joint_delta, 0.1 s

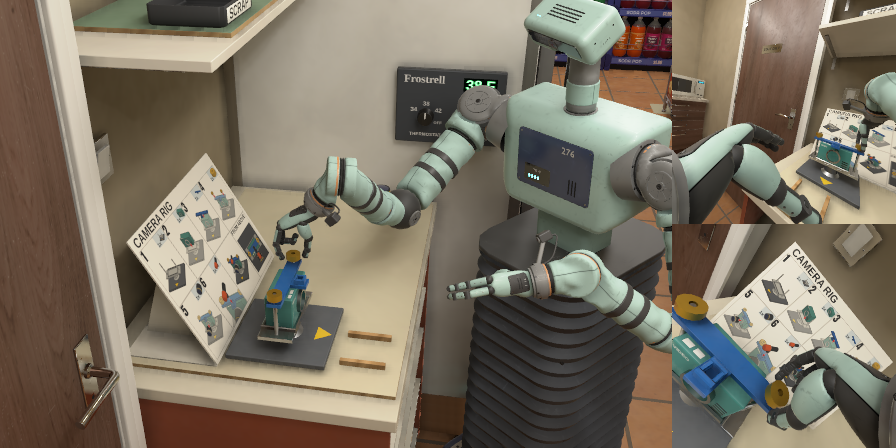R joints 56 9 0 83 36 -145 105, 601 -234 164, 0 -1 -100, 66 -76 0, 19, tips 5 17 104, 21 62 106, 6 36 61. L joints 12 31 -16 135 45 -56 85, 434 88 183, 26 -86 -45, -95 -16 -25, 81, tips 13 10 103, 18 -89 104, 3 -89 105. Torso joints 280. Base. Camera 1340 871 952, -54 -70 -48, -79 61 -1

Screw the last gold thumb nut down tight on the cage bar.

R500500500500500500500489t492508500i507492500m500500500
